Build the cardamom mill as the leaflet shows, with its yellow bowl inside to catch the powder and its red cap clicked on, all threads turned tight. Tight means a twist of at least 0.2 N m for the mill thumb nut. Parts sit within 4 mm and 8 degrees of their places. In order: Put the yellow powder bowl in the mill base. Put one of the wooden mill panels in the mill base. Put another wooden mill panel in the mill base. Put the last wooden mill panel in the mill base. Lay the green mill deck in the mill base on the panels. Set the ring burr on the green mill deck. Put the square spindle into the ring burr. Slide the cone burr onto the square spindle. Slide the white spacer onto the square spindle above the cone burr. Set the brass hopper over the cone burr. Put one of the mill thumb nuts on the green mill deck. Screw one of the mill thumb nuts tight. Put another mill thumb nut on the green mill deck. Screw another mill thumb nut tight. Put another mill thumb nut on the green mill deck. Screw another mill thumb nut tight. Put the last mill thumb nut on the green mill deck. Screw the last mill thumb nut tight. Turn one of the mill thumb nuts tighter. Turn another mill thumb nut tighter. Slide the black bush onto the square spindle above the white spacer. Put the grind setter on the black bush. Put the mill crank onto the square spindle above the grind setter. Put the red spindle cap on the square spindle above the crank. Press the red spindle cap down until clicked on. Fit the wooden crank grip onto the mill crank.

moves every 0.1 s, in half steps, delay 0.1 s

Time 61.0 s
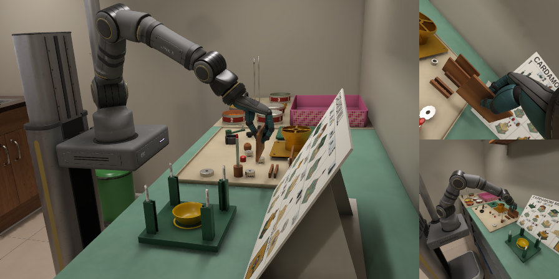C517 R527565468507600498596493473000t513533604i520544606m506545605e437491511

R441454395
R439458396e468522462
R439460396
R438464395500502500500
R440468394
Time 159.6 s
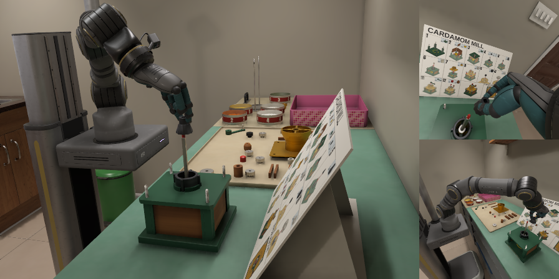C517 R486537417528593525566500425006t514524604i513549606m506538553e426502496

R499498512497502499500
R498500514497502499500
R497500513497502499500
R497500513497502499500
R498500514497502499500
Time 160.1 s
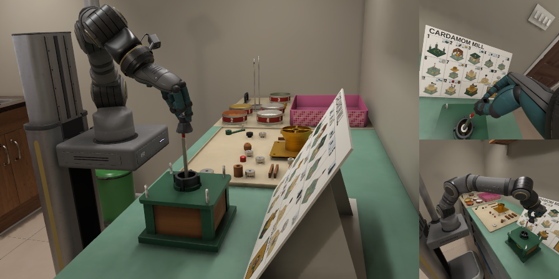C517 R486537420529593523565498424006t514524604i513549606m506538553e425498500

R498498514497502499500
R498498514497502499500
R497498513497502499500
R497500513496500500500
R499502512496500500500
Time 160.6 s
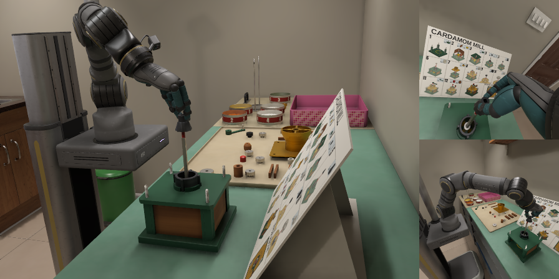C517 R485537422530593520564496423006t514524604i513549606m506538553e423493504

R500504509
R500508504499502498500
R499510503
R500510500
R501512502
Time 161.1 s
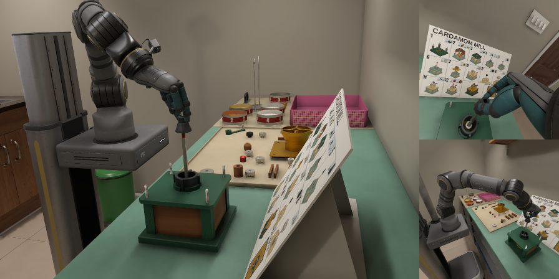C517 R485539424531593518564494423006t514524604i513549606m506538553e422491506

R503512501
R502512499
R502510499
R500512500
R501512502t500511497
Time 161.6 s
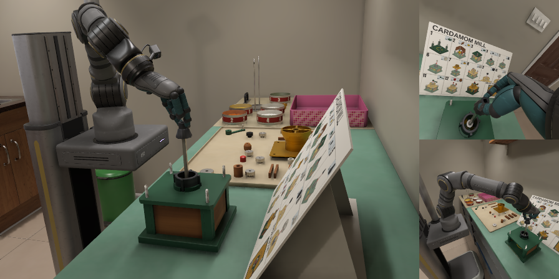C517 R485542424531593518564494423006t514524604i513549606m506538553e422492505

hold
R502504499
hold
hold
hold
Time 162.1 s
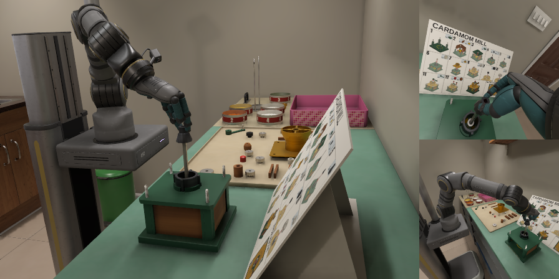C517 R485544424531593518564494423006t513525604i513549606m506538553e422492505

R501512502500502500500
R501528502500506500500
R498546501501510502500
R498554501501512502500
R500560500500514500500
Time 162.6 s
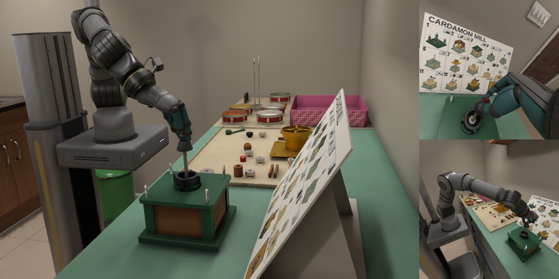C517 R485549424531593517560495420006t513525604i513549606m506538553e422492505

R500562500500514500500
R500558500500512500500
R498552501501510502500
R500538500
R500524500500504500500
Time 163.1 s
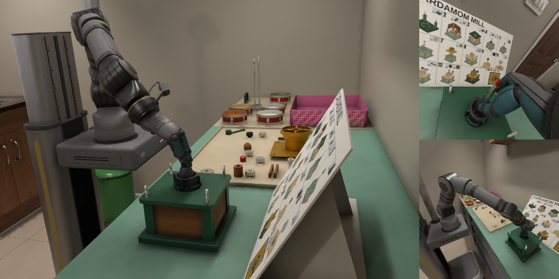C517 R485563424533593515553495415006t513525604i513549606m506538553e422493504

hold
R501504502
hold
hold
hold
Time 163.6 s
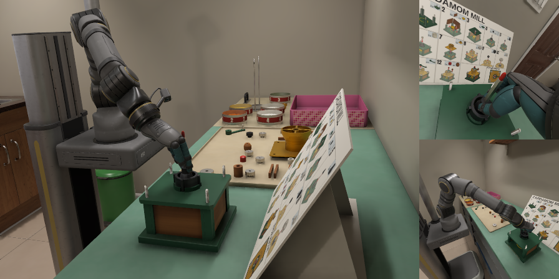C517 R485565424533593514552495414006t513525604i513549606m506538553e422494503

Rt501506499i501495499
Rt500501500i500499500
Rt500499500i500501500
Rt500498500i500501500
Rt500498500i500502500
Rt500497500i499502500
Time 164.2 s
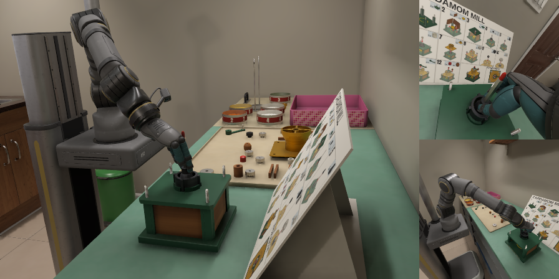C517 R485565424533593514552495414009t513523604i513552606m506538553e422494503

Rt500493500i499509499m500499504
Rt500495500
Rt500498500m500499507
hold
Rm499500505
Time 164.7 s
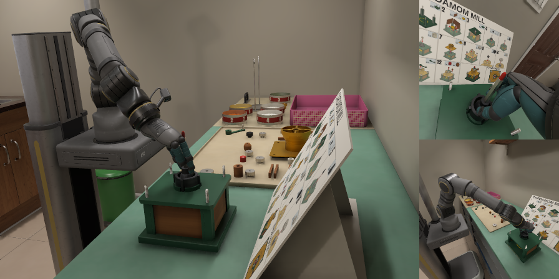C517 R485565424533593514552495414018t512517604i512560605m506536557e422494503

hold
hold
hold
R500488500
R502472499
R502454499
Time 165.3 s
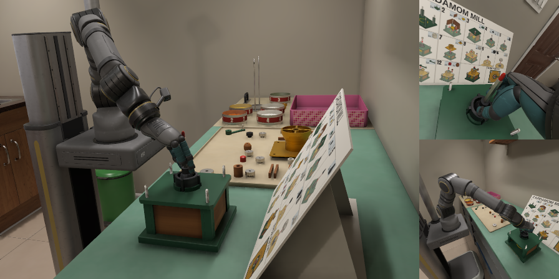C517 R485564424533593514552495414018t512518605i512561605m505536562e422493503

R503438501i500499500
R500420500m500500501
R500408500
R504402503
R509408509500498500500
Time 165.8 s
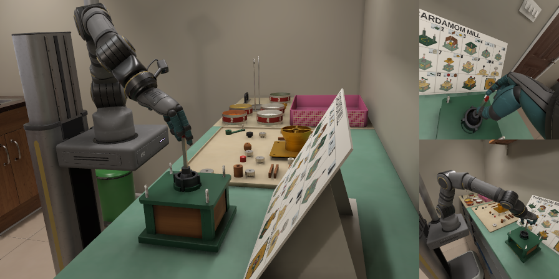C517 R485549424533593514552495414018t512518605i513561605m505536562e423490508

R519422520500496500500
R530444532500492500500
R543470546501490502500
R555494560503486501500
R565520572503484501500
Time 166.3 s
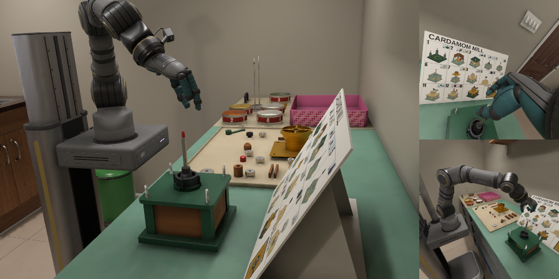C517 R491533431532593516556495417018t512518605i513561605m505536562e424487513

R572538580502482499500
R576548585500482500500
R576552585501482502500
R576556585503480501500
R573558584503480501500
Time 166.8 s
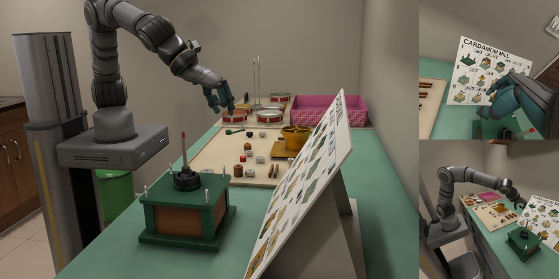C517 R507543450529593521567496426018t512518605i513561605m505536562e427485518

R573558584503480501500e516508492
R573558584503480501500
R574558581503482501500
R574560581502482499500
R573562582500482500500
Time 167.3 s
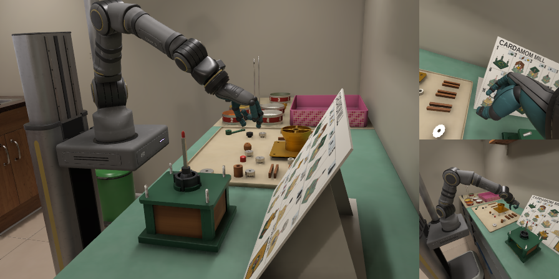C517 R524556469524593527578498437018t512518605i513561605m505536562e432487516

R573562582500480500500
R573562582501480502500
R572564580503480501500
R571566579503482501500
R567568576502482499500
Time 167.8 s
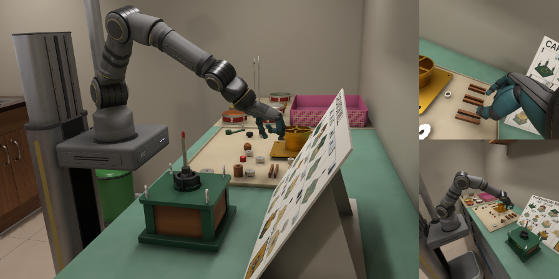C517 R539570486519593531586499449018t512518605i513561605m505536562e443493513

R558564567500484500500
R547556555500486500500
R536542540500490500500
R525532528500492500500
R514518515
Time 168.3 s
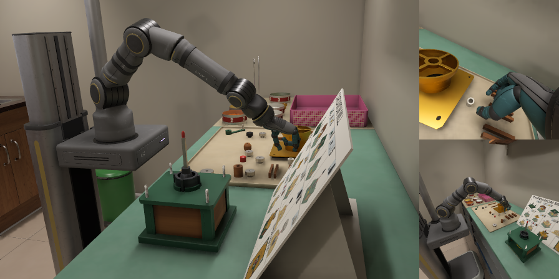C517 R552584502515593534592500460018t512518605i513561605m505536562e454502512

hold
hold
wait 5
R501506506
R504516513502500499500
R508528521
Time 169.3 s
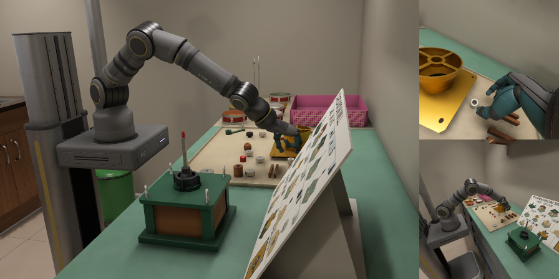C517 R553586503514593534592500461018t512518605i513561605m505536562e456504512

R510536520
R507534514
R503530505
hold
R498508501
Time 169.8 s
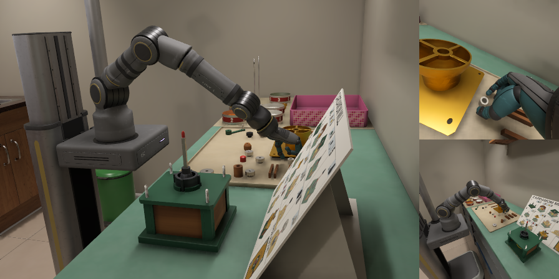C517 R555593507515593535592500461018t512518605i513561605m505536562e459508511

hold
Rt500503500i500498500
Rt500505500i500495500
Rt500505500
Rt500505500i500495500
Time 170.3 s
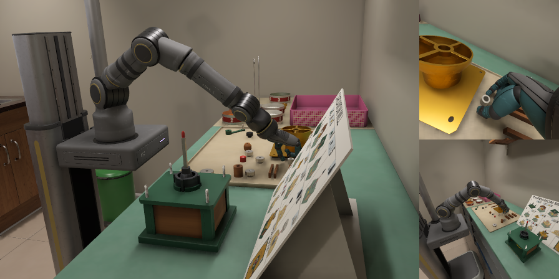C517 R555594507515593535592500461016t513519605i513560605m505536562e459508511

Rt500504500i500495500
Rt500504500i500495500
Rt500504500i500495500
Rt500504500i501495500
Rt500503499i500497499
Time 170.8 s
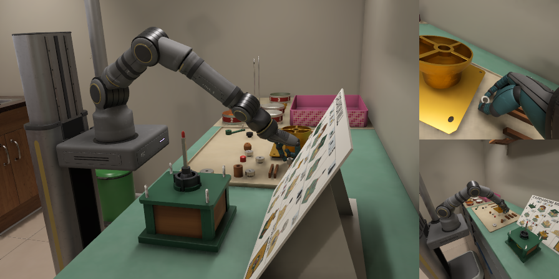C517 R555594507515593535592500461006t513526605i513553606m505536562e459508511

Rt500507498i501493498m500500498
Rt501511496i502489496m500500497
hold
Rt502511496i502489496m500500497
Rt501508498i500492498m500500497
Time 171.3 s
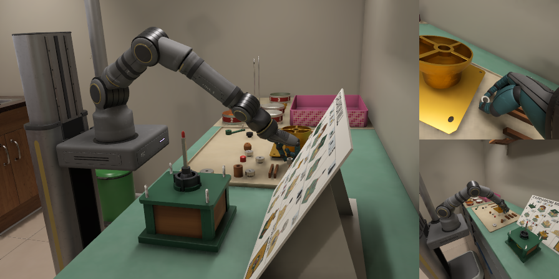C517 R555594507515593535592500461004t512527604i513551605m505536560e459508511

Rt501505499i500495499
Rm500500497
hold
Rm500501499
hold
hold
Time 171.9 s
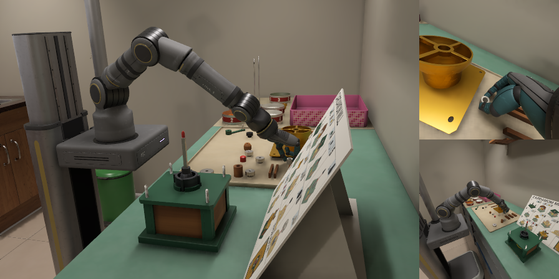C517 R555594507515593535592500461005t512527604i513552606m505537556e459508511

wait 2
R498486496
R496472491
R486456480500504500500
R476446470501506502500
R463434454500510500500
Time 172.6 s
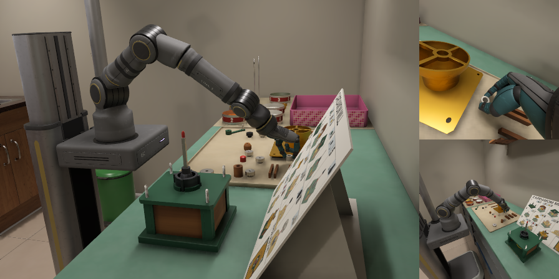C517 R554590506515593534592500461005t512527604i513552606m505537556e457505512

R453426443500512500500
R443424426500514500500
R434428417501516502500
R430434410501518502500
R427436409500518500500t502506499i501494498
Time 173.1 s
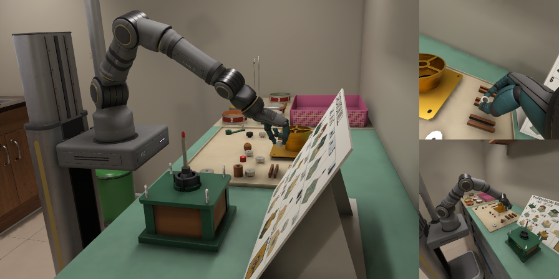C517 R543574492518593533588500452005t512527604i513552606m505537556e446495512

R427440407500518500500t502505499
R426440405500516500500i501495498
R426442405500516500500
R426444405500518500500
R426446405500518500500
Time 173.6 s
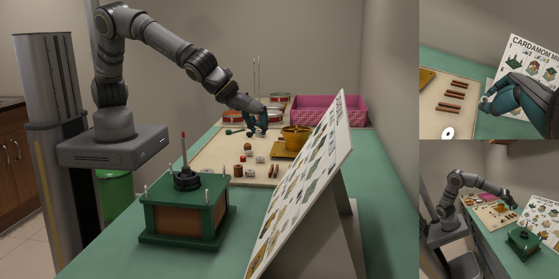C517 R526560470523593530580500440005t513527605i513551605m505537556e435489513

R426446405500518500500
R425448403500518500500
R425450403501518502500
R424454402501518502500
R424456402500516500500
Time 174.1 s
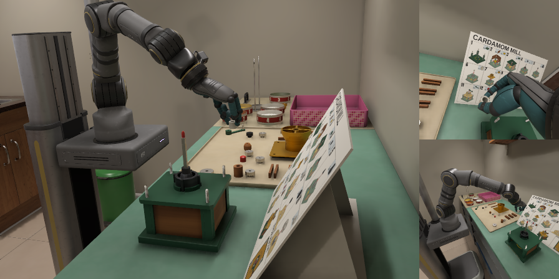C517 R510549450527592527571500430005t514527605i513551605m505537556e429488512

R424464402500518500500
R426474405500518500500
R433484415500516500500
R444492429498512501500
R457498445498510501500
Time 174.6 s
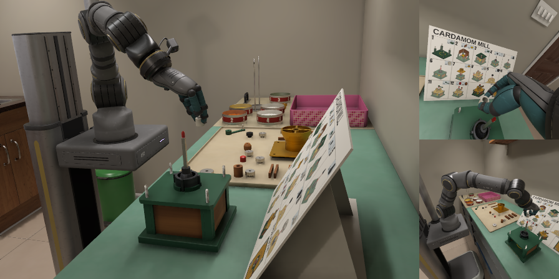C517 R492540426530592523560501420005t514527605i513551605m505537556e426493505

R472504462498508501500
R485504479
R494502492
hold
hold
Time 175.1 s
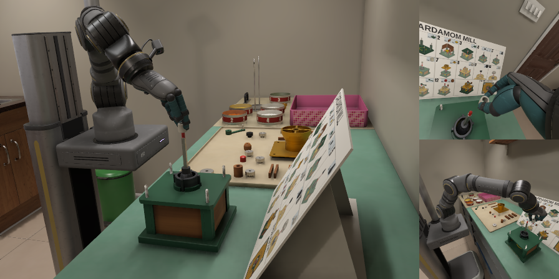C517 R485540417531593521556500417005t514527605i513551605m505537556e425496501

hold
hold
hold
R503500501
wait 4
R500500504
R500500509501500502500
R500500513
R500500513t500506498i500495499
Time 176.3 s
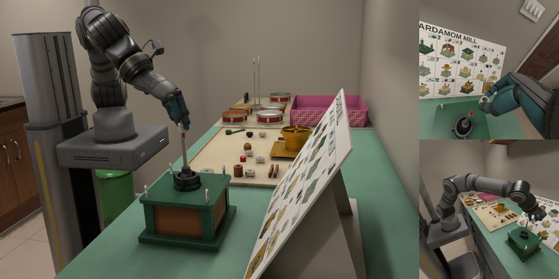C517 R485540418531593521556500417005t514527605i513551605m505537556e425496501

R500500513501500502500
R500500513
R500500513502500504500
R500502513
R500502513
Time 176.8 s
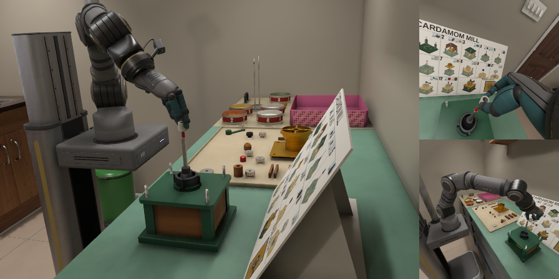C517 R485541421529593522556502417005t513527604i513552606m505537556e425494504

R500502513503500501500
R501506511
R501510506501500502500
R501512502
R500512500
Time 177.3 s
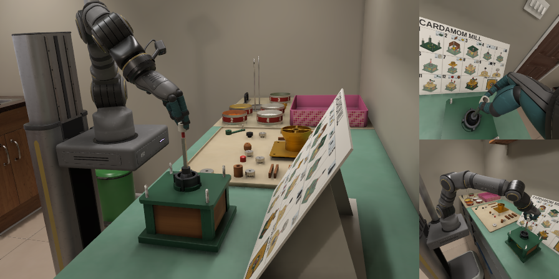C517 R485542424529593523556503417005t513527604i513552606m505537556e424492505

R500512500
R501512502
R501512502
R500512500
R502512499
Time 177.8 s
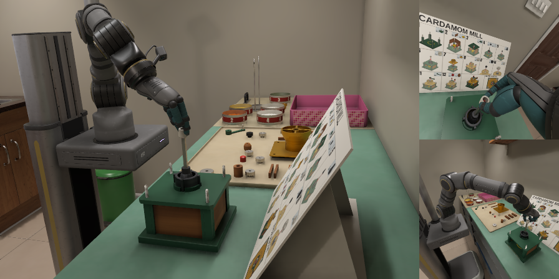C517 R484545424528593523556503417005t513527604i513552606m505537556e424492505

R502512499
hold
R501504502
hold
hold
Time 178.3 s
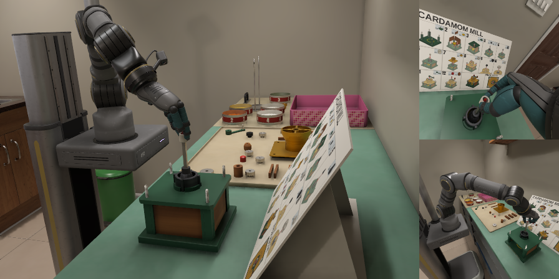C517 R485547424528593523556503417005t513527604i513552606m505537556e424492505

hold
R500512500
R500526500
R500542500
R502550499
R502552499t500504499i501494498
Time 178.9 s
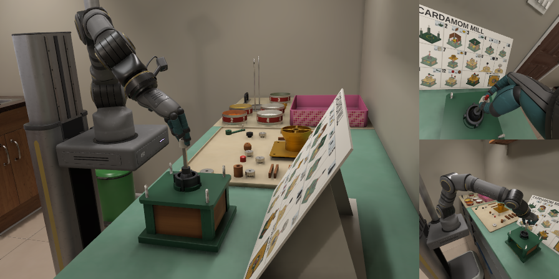C517 R484550424528593523556503417005t513527604i513552606m505537556e424493504

R500546500
R500534500
R500520500
R500510500
hold
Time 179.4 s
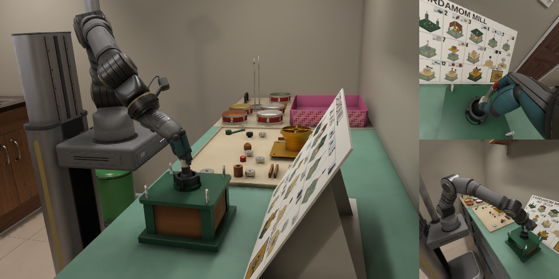C517 R484560424528593523556503417005t513527604i513551605m505537556e424495502

hold
hold
Rt500503499i500498499
Rt500501500i500500501
Rt500499500i500501500
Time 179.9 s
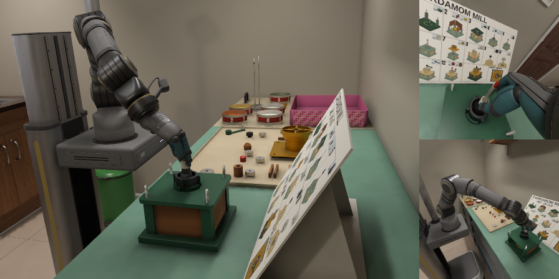C517 R484561424528593523556503417006t513526604i513552605m505537556e424495502

Rt500498500i500501500
Rt500497500i500502499
Rt500497500i500503500
Rt500494500i500507500m500500502
Rm500499504
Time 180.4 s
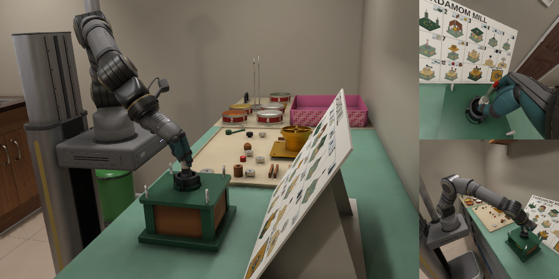C517 R484561424528593523556503417010t512523604i513555605m505537556e424495502

hold
Rm500499503
Rm500500502
Rm500500502
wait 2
R503488501
R502474499
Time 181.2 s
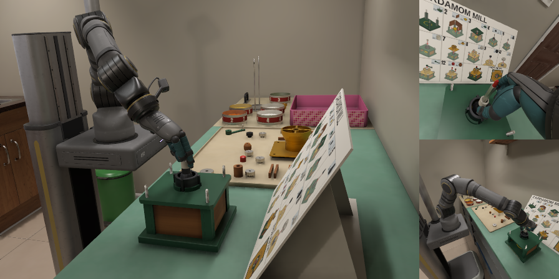C517 R484561424528593523556503417017t512518604i513560605m505536562e424495502

R502454499
R500442500
R501432502
R501434502
R503442501
